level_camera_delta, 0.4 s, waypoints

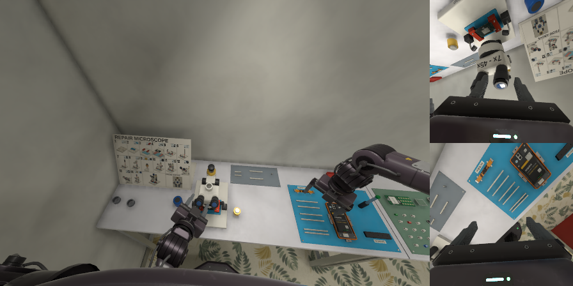R 425 622 248, 1 100 1, 65 -1 -76, 110. L -63 611 239, 24 51 82, -83 -33 45, 57. Base. Head 5 48. Camera 837, 0 74 67, 100 0 0

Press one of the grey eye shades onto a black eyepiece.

R500500499 L495472473 B500500500
